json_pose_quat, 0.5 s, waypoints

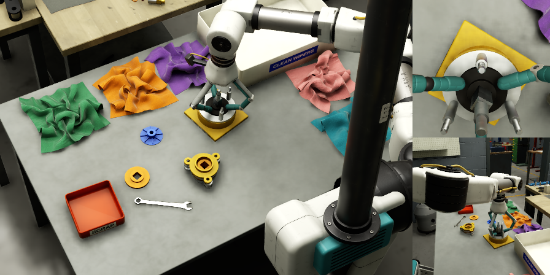R 643 -106 25, 0 0 -100, 28 -96 0, 43, tips 0 -28 167, 24 14 167, -24 14 168. Base. Camera -283 482 1468, 49 -30 -82, -45 -89 6
{"arm": {"position": [0.643, -0.106, 0.025], "rotation": [0.001, -0.990, -0.141, 0.000], "gripper": 0.043, "thumb": [0.000, -0.028, 0.167], "index": [0.024, 0.014, 0.167], "middle": [-0.024, 0.014, 0.168]}, "base": [0.000, 0.000, 0.000]}

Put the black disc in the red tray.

{"arm": {"position": [0.643, -0.107, 0.024], "gripper": 0.016, "thumb": [0.000, -0.022, 0.168], "index": [0.019, 0.010, 0.167], "middle": [-0.018, 0.011, 0.167]}}
